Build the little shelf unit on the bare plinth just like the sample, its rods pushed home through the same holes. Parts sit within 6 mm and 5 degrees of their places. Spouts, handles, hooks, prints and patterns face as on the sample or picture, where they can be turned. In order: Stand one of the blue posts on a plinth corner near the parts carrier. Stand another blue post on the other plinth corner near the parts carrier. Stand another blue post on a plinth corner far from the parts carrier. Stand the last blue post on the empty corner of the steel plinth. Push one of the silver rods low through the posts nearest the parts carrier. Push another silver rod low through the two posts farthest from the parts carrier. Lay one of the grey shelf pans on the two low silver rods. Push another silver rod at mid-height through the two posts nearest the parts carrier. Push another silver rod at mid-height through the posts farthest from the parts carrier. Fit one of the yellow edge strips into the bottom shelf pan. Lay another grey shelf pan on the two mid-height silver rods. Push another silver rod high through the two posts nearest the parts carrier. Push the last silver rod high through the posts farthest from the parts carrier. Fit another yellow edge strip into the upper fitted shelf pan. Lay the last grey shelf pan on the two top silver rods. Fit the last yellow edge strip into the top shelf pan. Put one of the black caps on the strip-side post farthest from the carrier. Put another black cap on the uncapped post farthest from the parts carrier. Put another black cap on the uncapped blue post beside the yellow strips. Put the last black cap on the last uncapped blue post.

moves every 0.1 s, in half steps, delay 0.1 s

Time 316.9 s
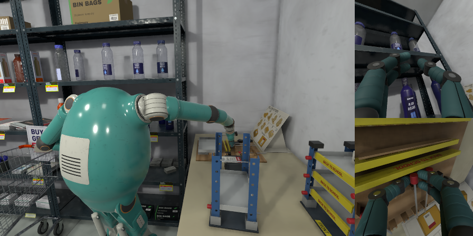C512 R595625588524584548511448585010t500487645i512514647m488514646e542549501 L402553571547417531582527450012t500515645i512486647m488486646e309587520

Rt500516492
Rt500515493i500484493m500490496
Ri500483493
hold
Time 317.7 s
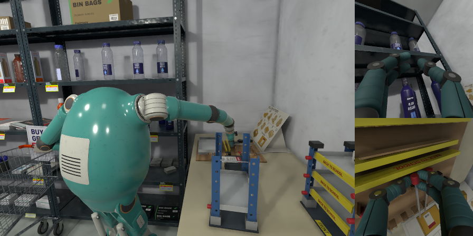C512 R595624587524584548511448585007t500489645i512514647m488512645e544547500 L402553572547417531582527450012t500515645i512486647m488486646e309587520

R500460502
R498464502
R498474500
R500486500
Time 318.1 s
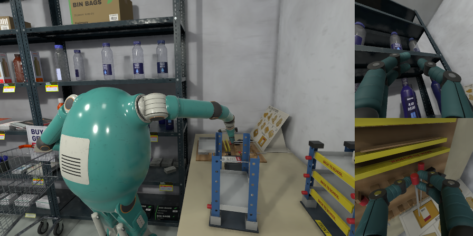C512 R595616588524584548511448585006t500489645i512514647m488511645e546542497 L402553571547417531582527450012t500515645i512486647m488486646e309587520

hold
hold
R486488498500496500500
R468472497502492500500e519460474
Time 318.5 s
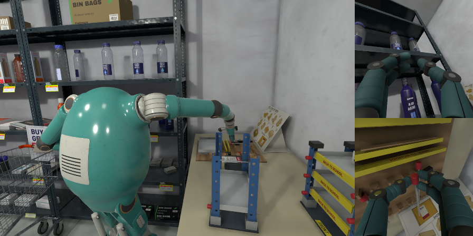C512 R595615587524584548511448585006t500489645i512514647m488511645e547541496 L402553571547417531582527450012t500515645i512486647m488486646e309587520

R448454495502486500500e525442461
R432444492502482502500e525438453
R422440490502480502500e521440451
R418430492504478502500e515442454
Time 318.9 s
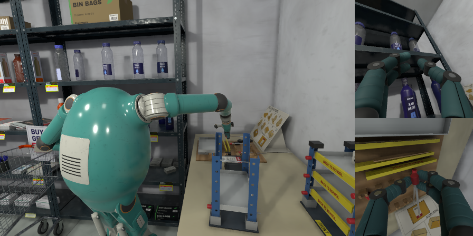C512 R583605586519583552502447585006t500489645i512514647m488511645e552528487 L402553571547417531582527450012t500515645i512486647m488486646e309586520

R416430492502476502500e511450460
R418430492502476502500e507456464
R418434492502478502500e505460468
R418426494504478502500e501460470
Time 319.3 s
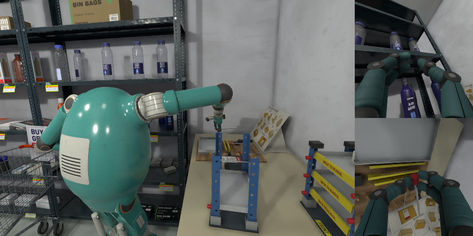C512 R565589584509582556488445583006t500489645i512514647m488511645e554517478 L402553571547417531582527450012t500515645i512486647m488486646e309586520

R416434492502476502500
R418426494504476502500
R418436490502478502500
R418432492502478502500
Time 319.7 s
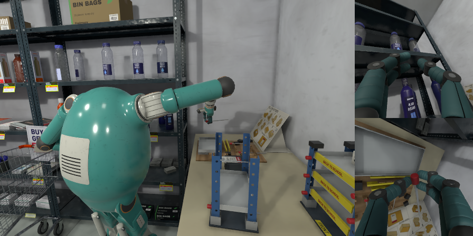C512 R547574582498581559474443578006t500489645i512514647m488511645e554511473 L402553571547417531582527450012t500515645i512486647m488486646e309586520

R418430492502478500500
R420432492502478500500t500514493i500483492m500491497
R422434494504478502500e492470498
R428440494504480502500
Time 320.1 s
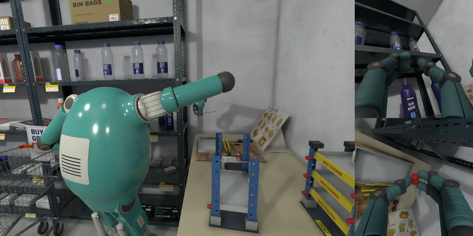C512 R529559580489580559462441572006t500489645i512513646m488511645e553505472 L402553571547417531582527450012t500515645i512486647m488486646e309586520

R444454495502484502500
R462468497500490502500
R482486498500494500500
hold
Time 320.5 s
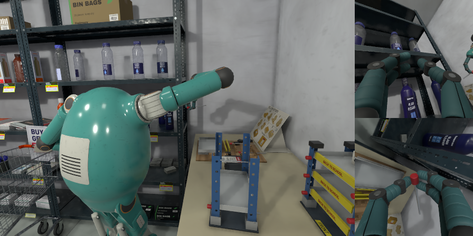C512 R518550578482579559456440567006t500488645i512513646m488511646e552502472 L402553571547417531582527450012t500515645i512486647m488486646e309586520

hold
hold
B500500498
B498499494
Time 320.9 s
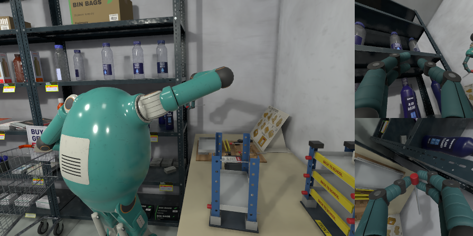C512 R518550578482579559455440566006t500488645i512513646m488511646e552502472 L402553571547417531582527450012t500515645i512486647m488486646e309586520

B497498487
B495497479
B494496472
B492495466
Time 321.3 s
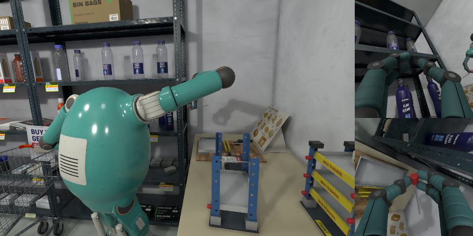C512 R524550570485579560459440569006t500488645i512513646m488511646e551502462 L407553570548417528579527445012t500515645i512486647m488486646e312586525

B491494460
B489493453
B488492447
B486492442
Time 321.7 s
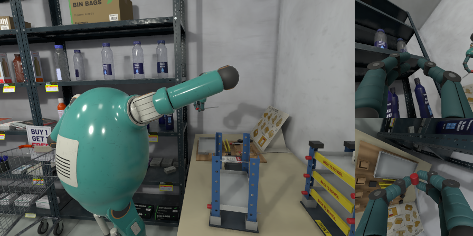C512 R536550550494579561469440574006t500488645i512513646m488511646e548502439 L420553566552417522571527435012t500515645i512486647m488486646e320587534

B485491437
B484491433
B483491429
B483490426
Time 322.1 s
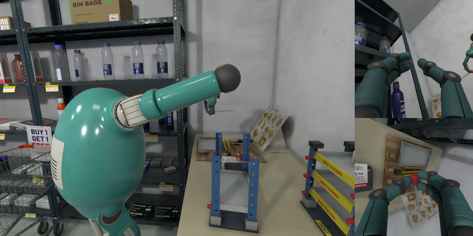C512 R548550517506579562485440578006t500488645i512513646m488511646e538502406 L438553556555417511556527422012t500515645i512486647m488486646e333587545

B482489423
B481489419
B480489417
B480489416
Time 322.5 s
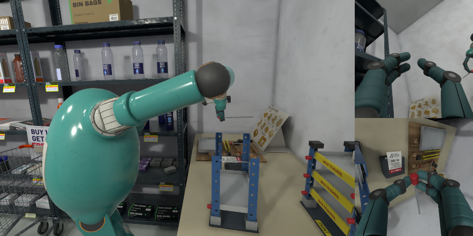C512 R553550476521579558504440580006t500488645i512513646m488511646e517502371 L456553541556417497535527411012t500515645i512486647m488486646e351587555

B480489416
B480489416
B480488417
B481488417
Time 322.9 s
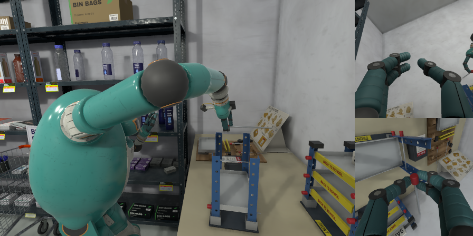C512 R548550433535579551524440576006t500488645i512513646m488511646e486502340 L470553520553417483512527404012t500515645i512486647m488486646e372587560

B481489419
B482490422
B482490424
B483490427
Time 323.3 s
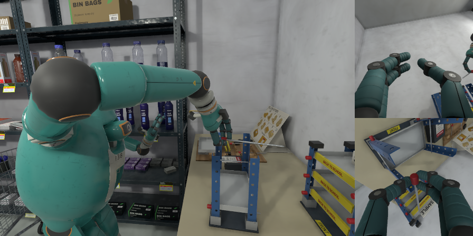C512 R534550395546579541541440568006t500488645i512513646m488511646e451502320 L479553498548417471489527404012t500515645i512486647m488486646e393587560

B484490431
B485491436
B486492441
B487493446
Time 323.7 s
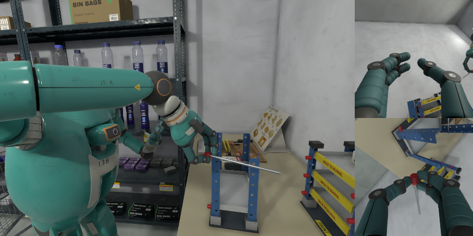C512 R515550367553579531554440559006t500488645i512513646m488511646e419502309 L481553478541417462470527409012t500515645i512486647m488486646e410587556

B489493452
B490494457
B492495464
B493496471
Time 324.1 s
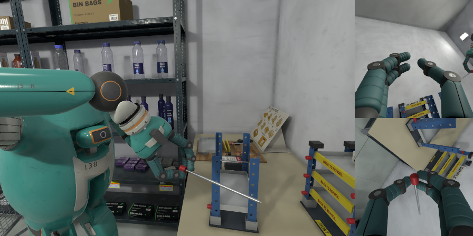C512 R501550352557579525561440552006t500488645i512513646m488511646e401502306 L481553466536417457459527413012t500515645i512486647m488486646e418587553

B495496478
B497497484
B498499491
R502500500
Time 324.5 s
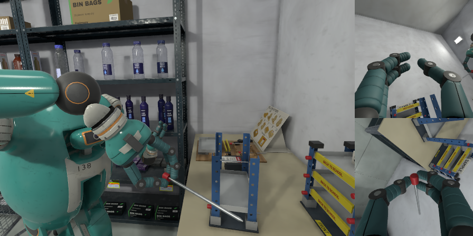C512 R493550344558579521564440548006t500488645i512513646m488511646e389502305 L480552460534417455454527416012t500515645i512486647m488486646e424587550

hold
hold
hold
hold
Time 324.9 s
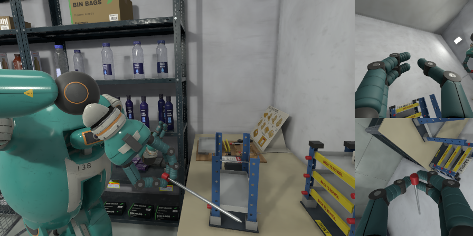C512 R493550345558579521564440548006t500488645i512513646m488511646e389502305 L480553460534417455454527416012t500515645i512486647m488486646e424586550

hold
hold
R496508514500496500500 Lt500502500i500498500m500498500
R493520532500494500500
R489534554502490498500
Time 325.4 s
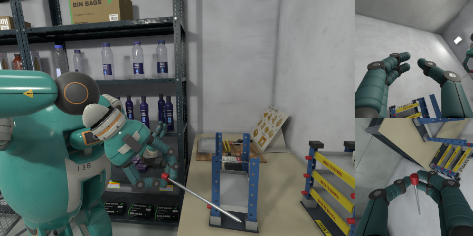C512 R492551347558579522563440549006t500488645i512513646m488511646e389502305 L480553460534417455454527416014t500516645i512485647m488485646e424586550

R486544570502484498500
R482550578502482498500
R482552584502482498500
R482552584504482498500e532514507
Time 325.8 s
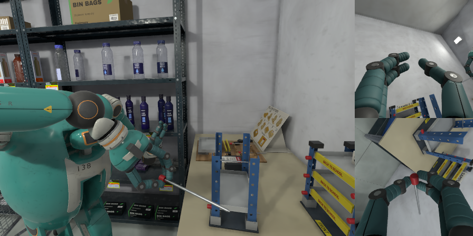C512 R489561362556577529556438555006t500488645i512513646m488511646e394506305 L480553460534417455454527416016t500517645i512484647m488484647e424586550

R480554587504480498500e538514509
R480554587502480498500
R480556587502480500500 L502500498
R482550586502482498500 L512490490504496500500
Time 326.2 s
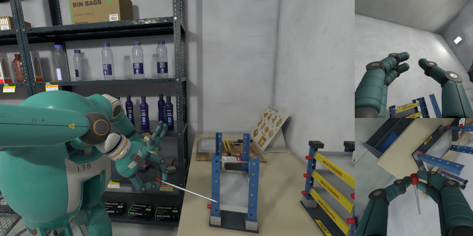C512 R485571379553576538548437561006t500488645i512513646m488511646e400509307 L480553460534417455454527416016t500517645i512484647m488484647e424587550

R482552584502482498500 L525484479512490502500
R482554584504480498500 L543474463520482503500
R482554584504480498500 L561464448526476505500
R482554586502482498500 L576458434534470507500
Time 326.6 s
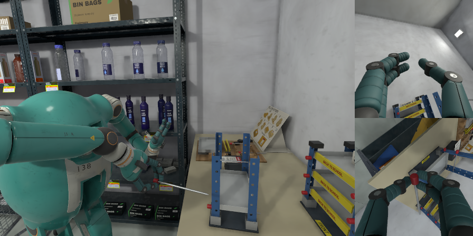C512 R480584400547574548537435566006t500488645i512513646m488511646e414520312 L488548454540423450462536415016t500517645i512484647m488484647e427590546

R484550584502482498500 L586458428540466507500
R488542568502484498500 L576464434540470505500
R489536554502488498500 L565470442538476503500
R493530546502490500500 L561474442538478501500e496570324
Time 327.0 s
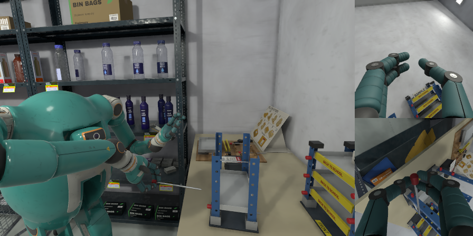C512 R476594417541573554528433569006t500488645i512513646m488511646e424531319 L505540440555440442479557421016t500517645i512484647m488484647e428607521

R507520528500492500500 L572476436548476503500e527544311
R522510509 L586480428558472505500e570512326
R518504502 L596488424568470504500e609480365
R508502498502500500500 L600494421576472502500e634454403
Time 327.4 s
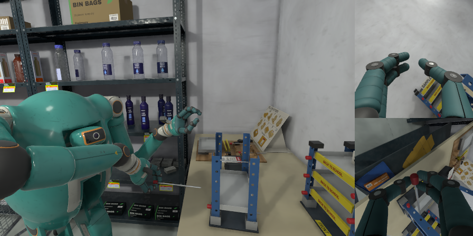C512 R478598422539573556524433570006t500488645i512513646m488511646e428533323 L522536426567465435491583445016t500517645i512484647m488484647e443610487

R502498498 L594496428580478502500e645430442
L588504434584484502500e645412466
L581512444586490502500e634400485
L573520450588498504500e620390489
